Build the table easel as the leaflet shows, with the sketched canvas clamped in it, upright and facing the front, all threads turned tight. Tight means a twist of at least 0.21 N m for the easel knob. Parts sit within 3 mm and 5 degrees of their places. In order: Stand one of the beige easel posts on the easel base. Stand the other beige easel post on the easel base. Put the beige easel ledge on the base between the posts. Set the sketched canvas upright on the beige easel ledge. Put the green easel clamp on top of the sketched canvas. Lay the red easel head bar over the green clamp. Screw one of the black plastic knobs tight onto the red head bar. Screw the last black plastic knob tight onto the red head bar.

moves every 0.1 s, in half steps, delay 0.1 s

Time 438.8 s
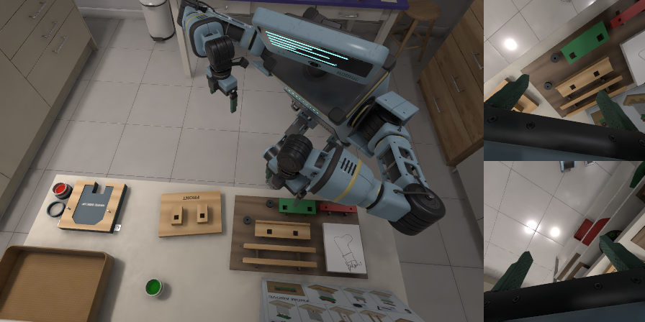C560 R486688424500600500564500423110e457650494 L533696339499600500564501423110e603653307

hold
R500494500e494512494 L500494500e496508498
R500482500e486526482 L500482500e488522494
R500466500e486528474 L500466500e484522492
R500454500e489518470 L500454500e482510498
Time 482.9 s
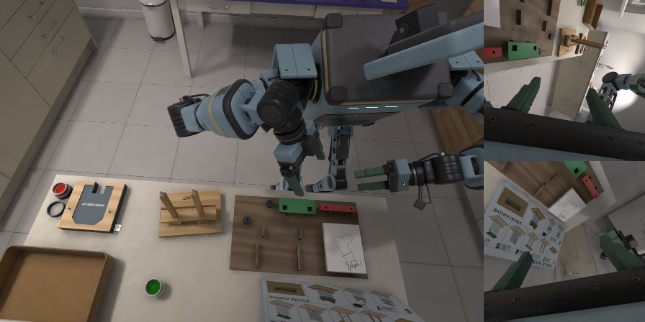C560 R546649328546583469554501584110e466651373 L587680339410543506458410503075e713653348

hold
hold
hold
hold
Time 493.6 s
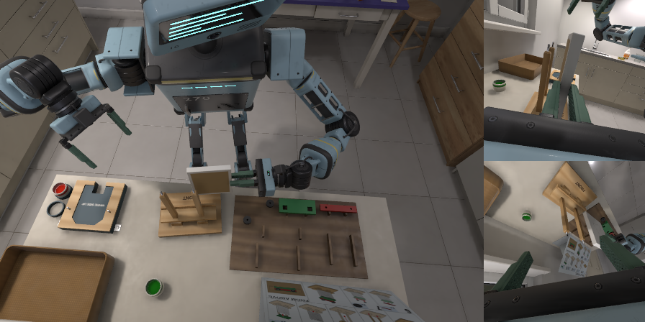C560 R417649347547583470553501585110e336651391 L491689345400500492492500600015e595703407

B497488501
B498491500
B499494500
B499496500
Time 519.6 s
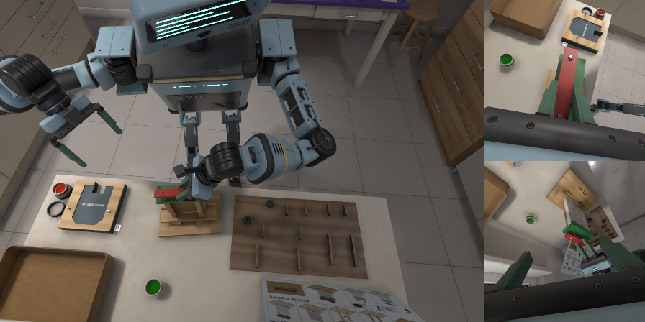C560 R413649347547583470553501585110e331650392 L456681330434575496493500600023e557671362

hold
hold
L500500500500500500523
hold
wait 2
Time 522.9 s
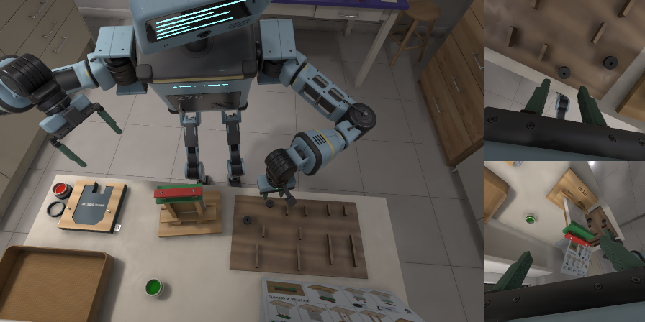C560 R413649347547583470553501585110e331650392 L528720344500600500402500482046e593672386

hold
hold
L500542504e502510506
L500580506500500502500
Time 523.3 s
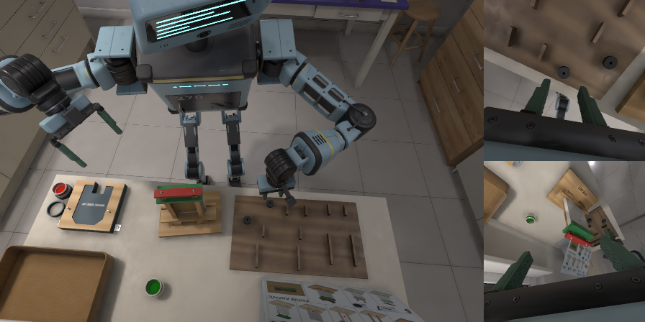C560 R413649347547583470552501585110e331650392 L528721344500600500402500482046e593672386

L500588508
L500576504
L498558502
L500540502
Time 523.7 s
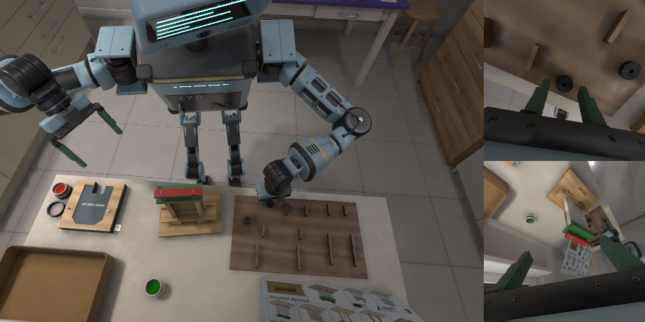C560 R413649347547583470553501585110e331650392 L528740345499600500402499482046e592680389

L500520500
hold
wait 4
L502498500
hold
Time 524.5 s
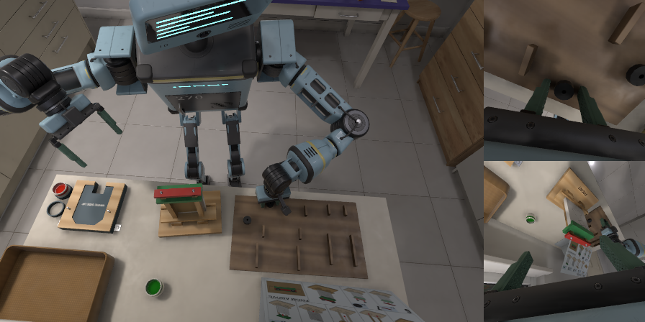C560 R413649347547583470553501585110e331650392 L528743345499600500402499482046e592681389

hold
hold
L500500500500500500474
hold
hold
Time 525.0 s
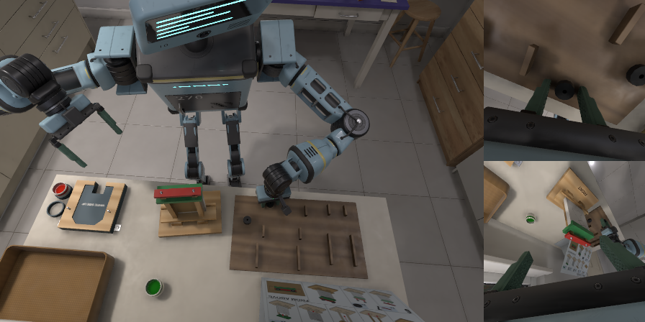C560 R413649347547583470553501585110e331650392 L528742345499600500402499482030e592681389

hold
hold
hold
L500480500
L500446500
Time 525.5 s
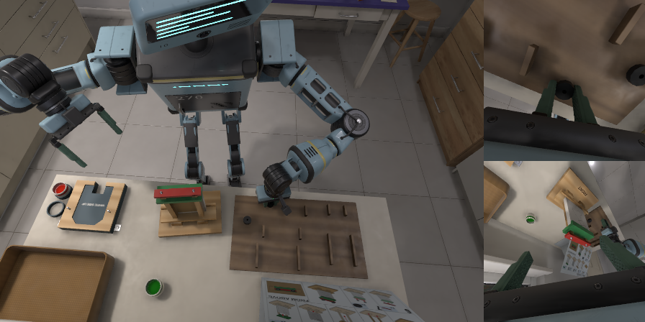C560 R413649347547583470553501585110e331650392 L528741345499600500402499482027e592680389

L492414500
L476394500e493456472
L460384501500488500500e479454460
L450384501502468500500e467458453
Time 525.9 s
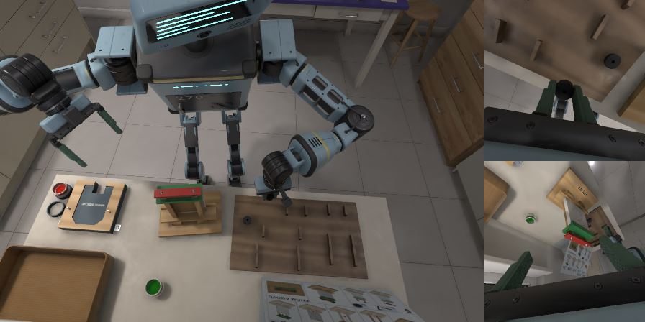C560 R413649347547583470552501585110e331650391 L525723345499600500402499481027e592674387

L442388501502448500500e461442447
L440390501502434498500e459418447
L440390501500428498500e455402453
L438392501500426500500e453396463
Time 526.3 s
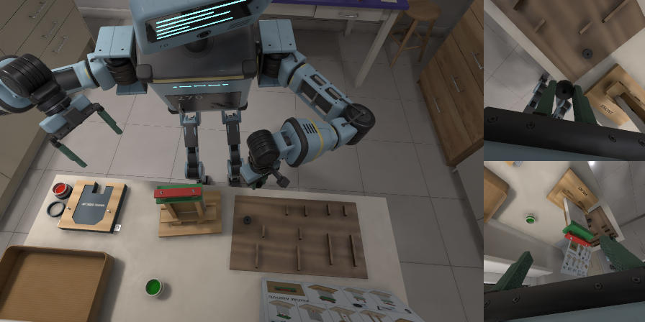C560 R413649347547583470553501585110e331650391 L511695346500600500422500438027e582655373

L436394501500428500500e447390471
Re500500500 L434392499500432500500e440390479
L430398495500448500500e432394485
L424408489500470500500e424398491
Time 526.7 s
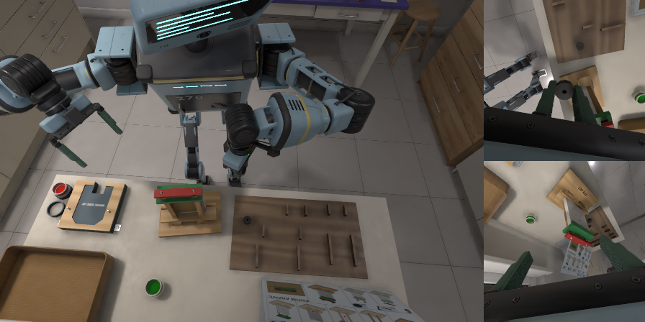C560 R413649347547583470553501585110e331650391 L497672346500600501459500409027e569632369

L426438481500486500500e426422493
L433476473
L456502475
L482506486
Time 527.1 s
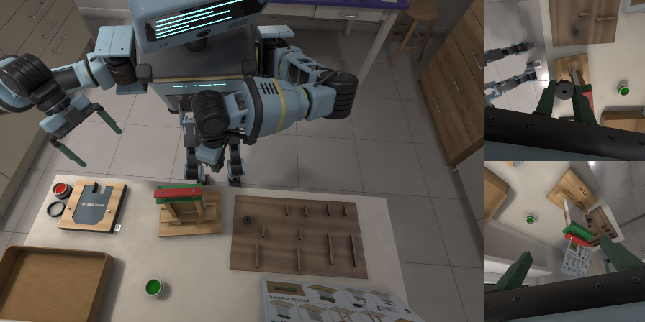C560 R413649348547583470553501585110e331650392 L484664342500600501465501406027e557622367

L498502496
hold
hold
B500498500
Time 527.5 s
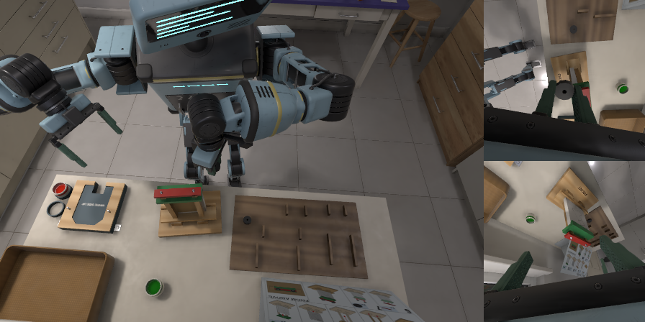C560 R413649348547583470552501585110e331650392 L483665341500600501465501406027e555622366

B500491500
B500483500
L494500500 B500476500
B500473500
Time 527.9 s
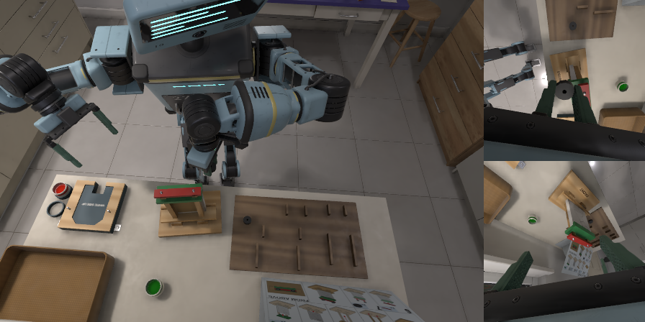C560 R408649347547583470553501585110e328650391 L478665341500600501465500406027e551622366

B500474500
B500480500
B500488500
hold
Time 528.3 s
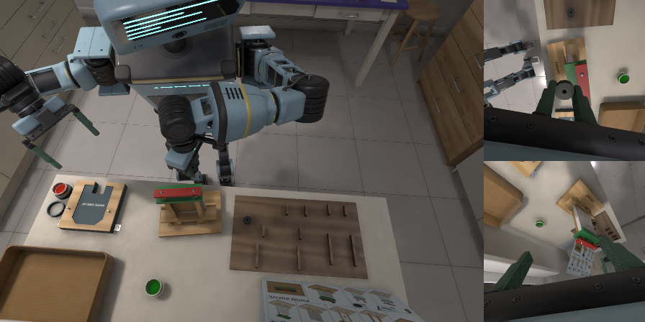C560 R397649346547583470553500585110e317650391 L467665340500600501465501406027e540622365

hold
hold
hold
hold
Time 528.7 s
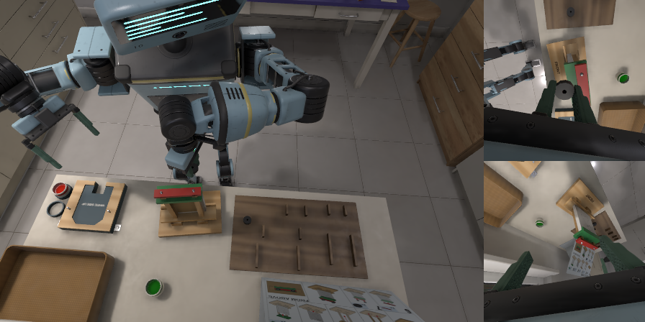C560 R398649346547583470552501585110e316650391 L468665340500600501465500406027e540622365

hold
hold
hold
L472506489500488500500
L442512475500474500500
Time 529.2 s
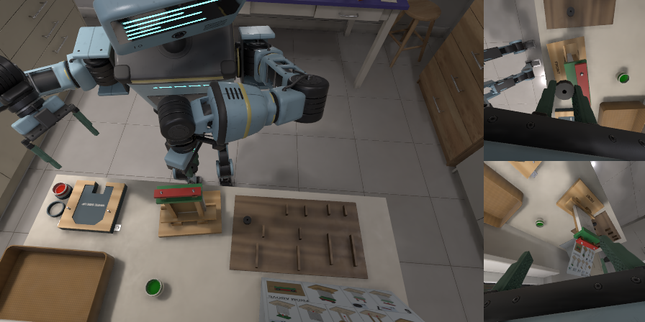C560 R398649346547583470552501585110e316650391 L467665340500600501466501406027e537622364

L421516466498462500500
L417516464498456500500
L425516467498464500500
L437516473498474500500
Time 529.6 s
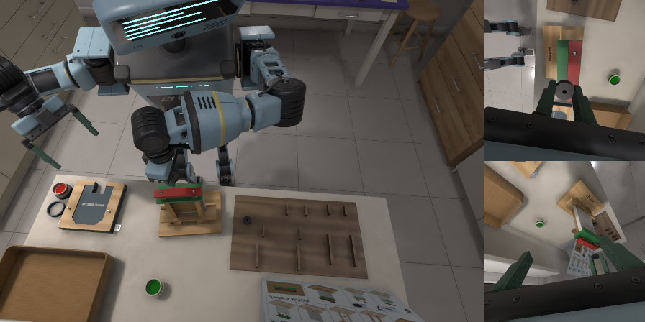C560 R398649346547583470553501585110e316650391 L450668333500600501493501400027e519622361

L458518483498486502500
L476518490
L490512494
hold
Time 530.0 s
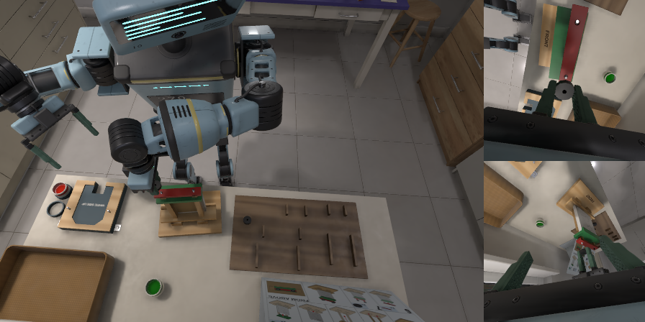C560 R398649346547583470553501585110e316650391 L442672330499600500502500400027e513624360

hold
hold
L502504500
L504506502
L506508502
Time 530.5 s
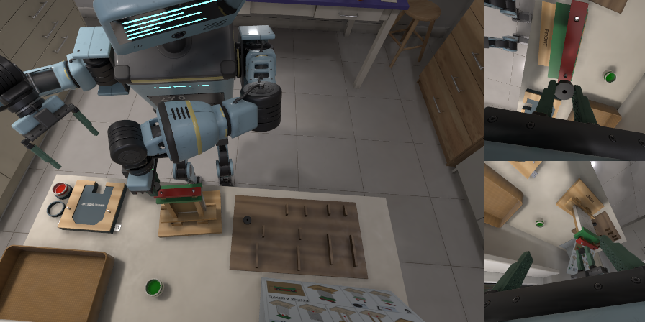C560 R398649346547583470553501585110e316650391 L442673329499600500502500400027e513625360

L508510500
L508510500500500498500
L506510500
L504510502
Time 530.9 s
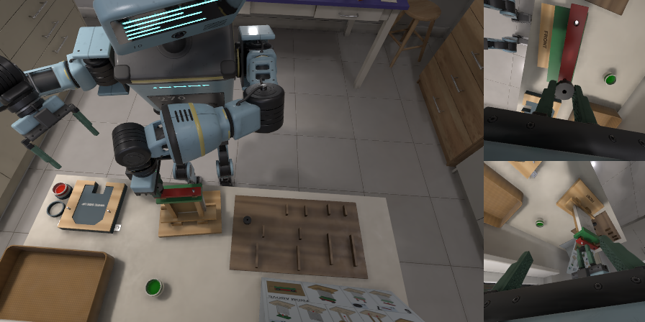C560 R398649346547583470553501585110e316650391 L444675329500600500502500400027e515625360

L502510502
L500510500
L500512498
L500512500
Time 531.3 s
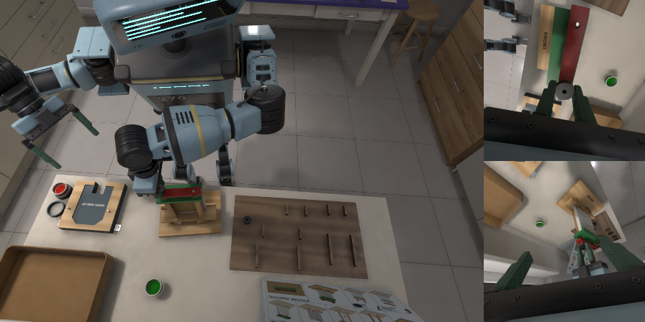C560 R398649346547583470553501585110e316650391 L444677330500600500502500400027e515626360

L500512500
L500512500
L500500500
hold
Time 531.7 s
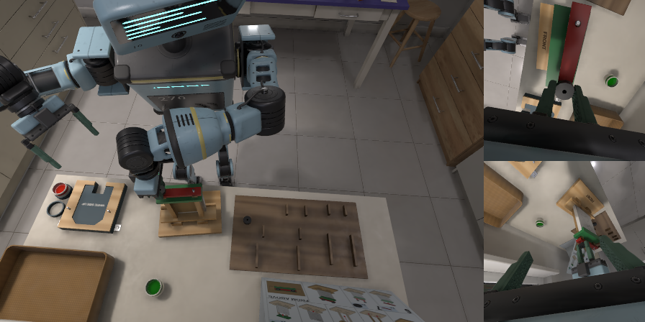C560 R398649346547583470553501585110e316650391 L444678330500600500502500400027e516627359

hold
hold
hold
hold
L500500500500550500500
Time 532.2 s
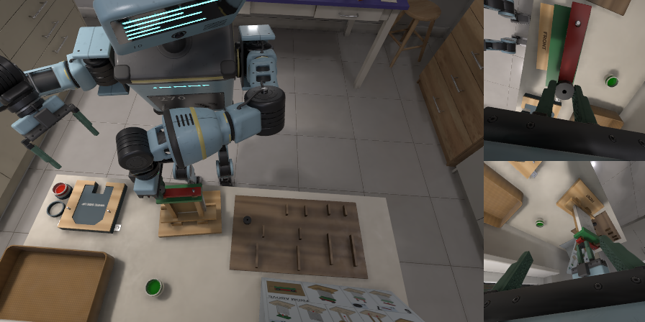C560 R398649346547583470553501585110e316650391 L444678330500600500502500400027e515627359

L500500500500598500500
L500500498502616500500
L500500498500618500500
L500500500500618500500
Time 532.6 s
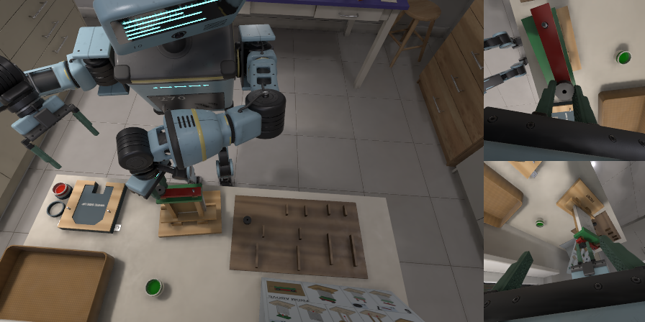C560 R398649346547583470553501585110e316650391 L444678329500600500438500422027e516631358

L500502500500618500500
L498502500500620500500
L498502498500620500500
L498502498500618500500
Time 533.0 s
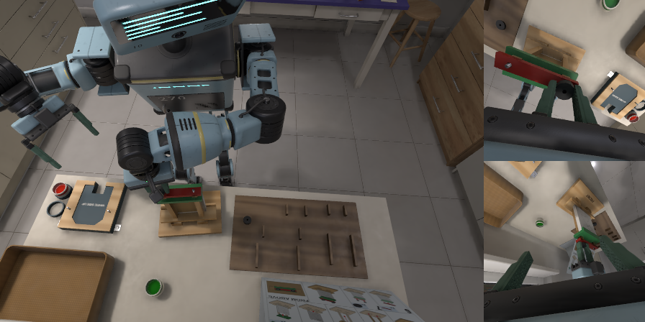C560 R398649346547583470552501585110e316650391 L444678330500600500401500488027e515633358

L498502500500618500500
L498502500500620500500
L498502500500620500500
L500502500500620500500
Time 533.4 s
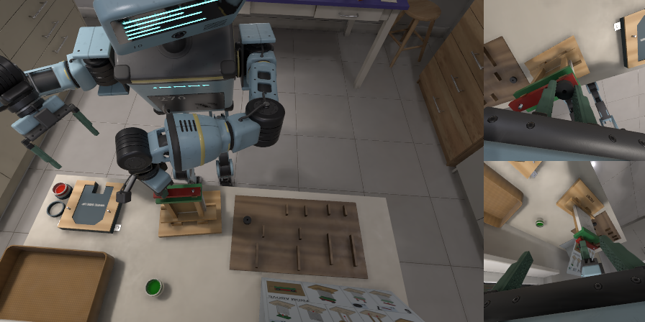C560 R398649346547583470552501585110e316650391 L444678329501600500436501577027e515636357

L500502500500618502500
L500502500500618500500
L498502500500620500500
L498502500502620500500
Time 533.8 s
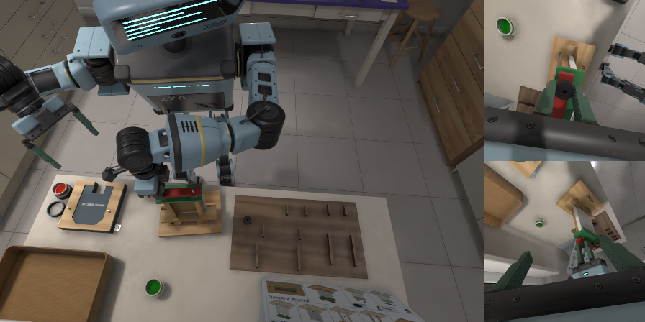C560 R398649346547583470552501585110e316650391 L444678330500600499507501600027e515638357

L500502500502618500500
L500502500502620500500
L500502500502618500500
L500502500502618500500
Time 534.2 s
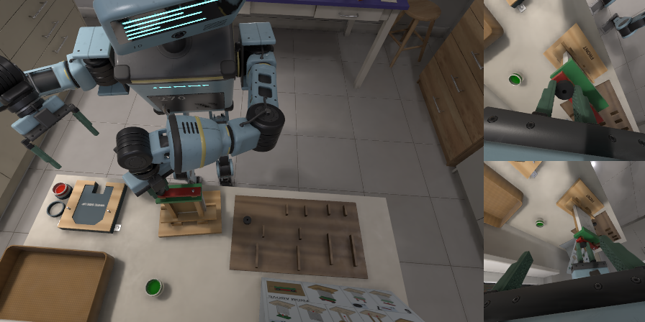C560 R398649346547583470553501585110e316650391 L444678329500600499588500547027e515640356

L500502500500620500500
L500502500500620500500
L500502500502618500500
L500502500502620500500
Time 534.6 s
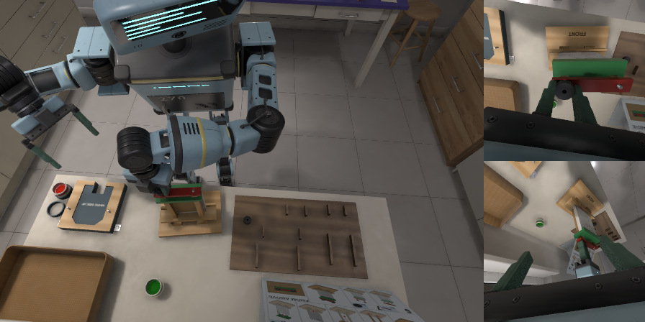C560 R398649346547583470553501585110e316650391 L444678330500600499596500472027e515641356

L500502500500612500500
L500502500500570500500
L500502500500524500500
hold
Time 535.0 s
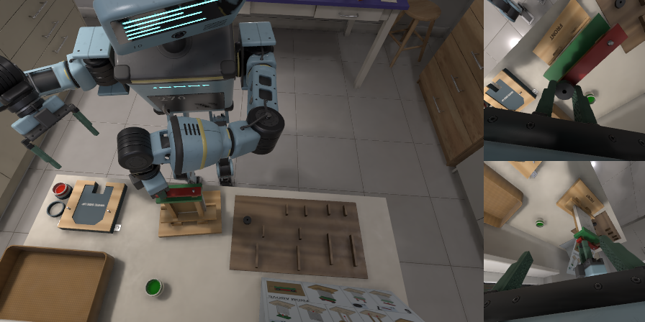C560 R398649346547583470553501585110e316650391 L444678330499600499551500414027e515642356

hold
L498502498500452500511e502472504
L496504498500402500500e502460506
L498500498500380500500e502454510
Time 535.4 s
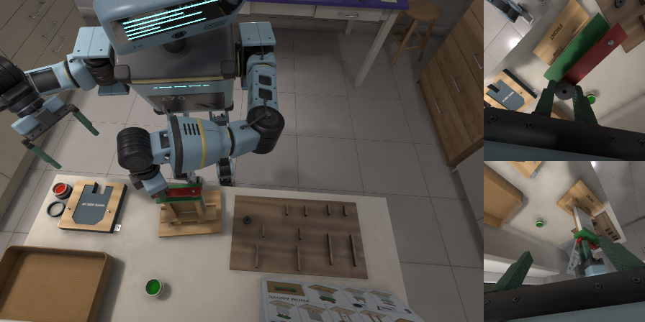C560 R398649346547583470553501585110e316650391 L444679329500600500570500428038e515638357

L500498500498380502500
L500498498498380502500
L500502500500380502500
L500500500500382500500e502482506
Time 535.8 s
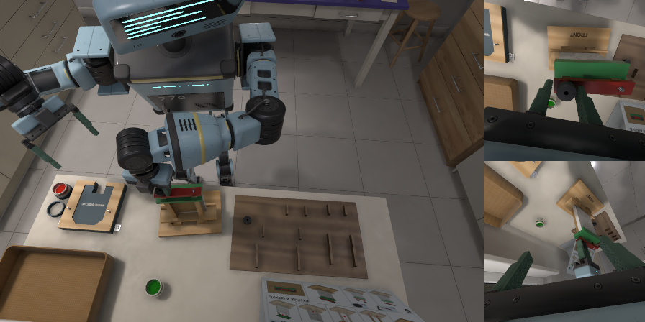C560 R398649346547583470552501585110e316650391 L444679329499600499600501498038e515633357

L500498500500382500500
L500498500498380500500
L500498500498380502500
L500500500498382502500
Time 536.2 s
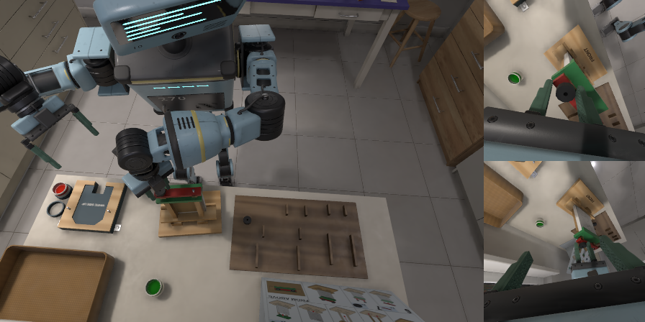C560 R398649346547583470553501585110e316650390 L443679329500600499555501583038e516629359

L500500500500384502500
L500500500500384500500e496476508
L500500498500388500500
L500500500498388500500e496492502
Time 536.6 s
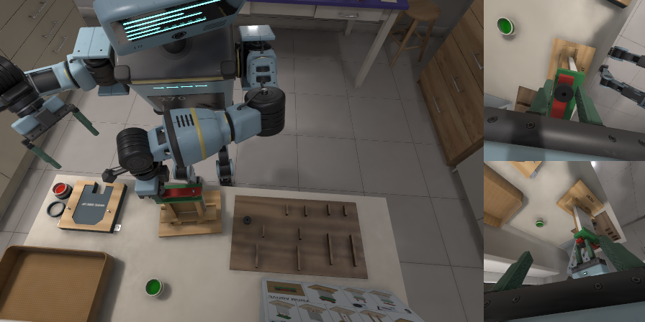C560 R398649346547583470552501585110e316650391 L444679329500600499472501596038e515625360

L500502500498384502500
L500500500500382502500
L500498500500382502500
L500500500500380500500
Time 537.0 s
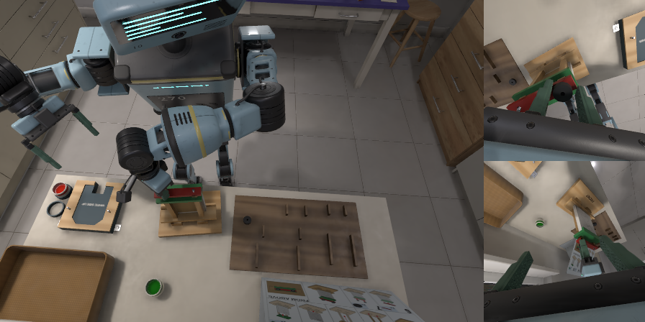C560 R398649346547583470552501585110e316650391 L444679329499600499414500551038e515624360

L500500500500382500500e492472512
L500500500500382500500
L500498500498382500500
L500500500498380502500
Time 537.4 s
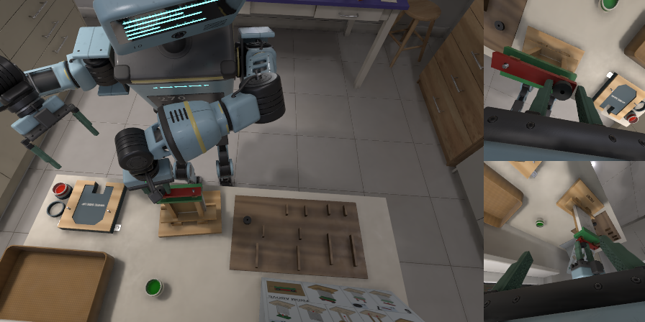C560 R398649346547583470552501585110e316650391 L444679329500600499410500455038e513617363

L500500500500382502500
L500498500500382502500
L498498500500386500500
L498500500500422500500
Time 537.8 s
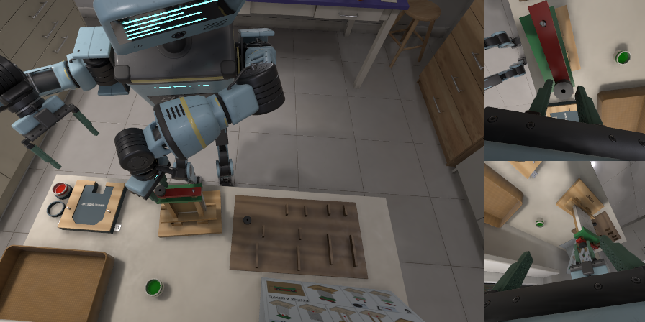C560 R398649346547583470552501585110e316650391 L444679329500600499478499403038e511613366

L500500500500466500500
hold
hold
L504500500500550500482
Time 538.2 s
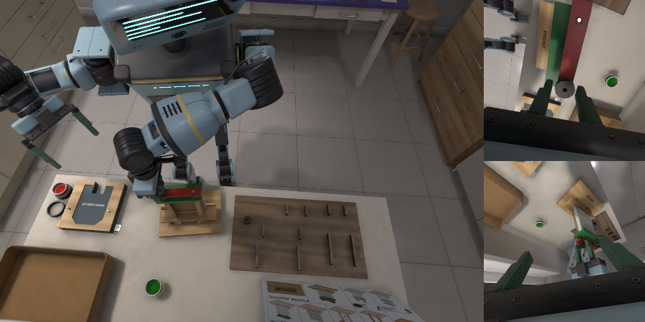C560 R398649346547583470553501585110e316650391 L443679329500600499503499400038e511612366

L506498500500598500500e514516490
L504500500502616500500
L500500502502616498500
L500500502500618498500
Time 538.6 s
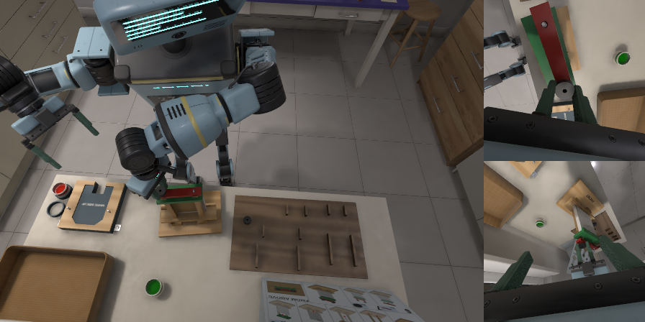C560 R398649346547583470553501585110e316650391 L444679329500600500449499414027e513615365

L502500500502616498500
L502500500502616498500
L502500500500616498500
L502502500500616498500e502514494
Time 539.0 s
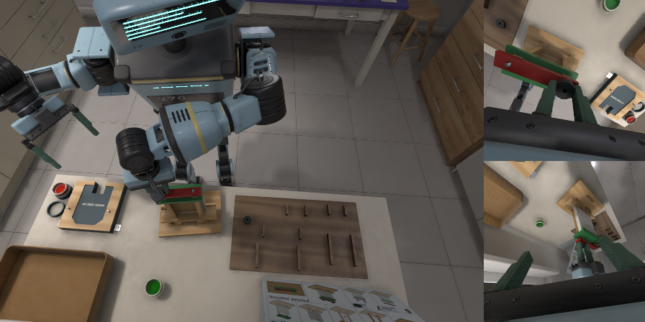C560 R398649346547583470553501585110e316650391 L444679329500600500401500485027e515621362

L500502500500616498500
L500502500500618498500
L500500500500616498500
L502500500500616498500
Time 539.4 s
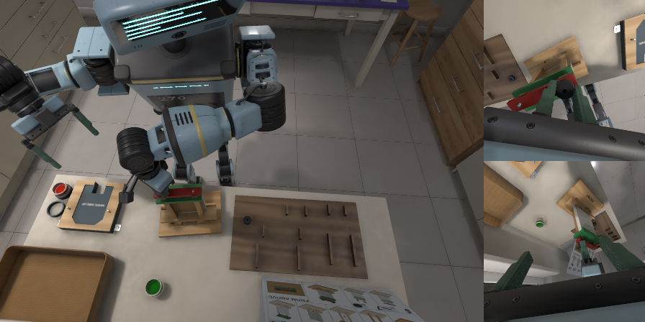C560 R398649346547583470553501585110e316650391 L444679330500600500432500574027e516626360

L502502500500616498500
L500502500500616498500
L500502500500616498500e498512496
L500502500500616498500
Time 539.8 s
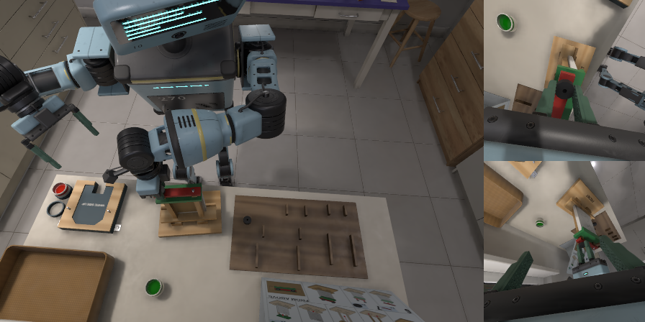C560 R398649346547583470553501585110e316650391 L444679330500600500512500599027e516630358

L500502500500618498500
L500502498500616500500
L500502498502616500500
L500502500500616498500e500508498
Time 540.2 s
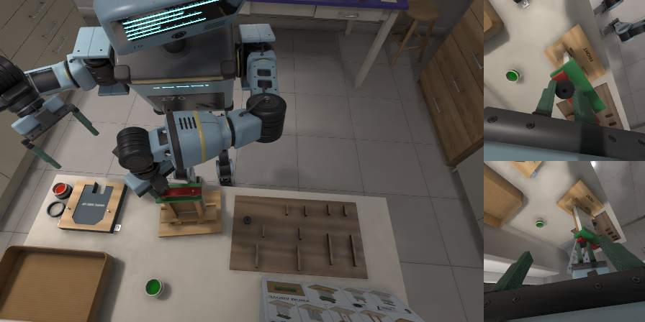C560 R398649346547583470553501585110e316650391 L444679330500600499577500563027e516632358

L500502500500616498500
L500502500502618500500
L500502500502618500500
L500502500500616500500
